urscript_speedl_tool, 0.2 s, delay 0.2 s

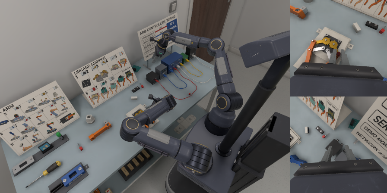R 13 817 1056, -47 88 0, 2 1 100, 41. L -46 958 694, -62 72 30, 43 -1 90, 13. Base. Camera 1007, -5 76 65, 100 6 0

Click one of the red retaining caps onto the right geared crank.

speedl(in_tool([0.000, 0.000, 0.000, 0.00, 0.00, 0.00]), a=5) # right
rq_move(161) # right
speedl(in_tool([0.000, 0.000, 0.000, 0.00, 0.00, 0.00]), a=5) # left
rq_move(190) # left
set_base([0.000, 0.000, 0.00])
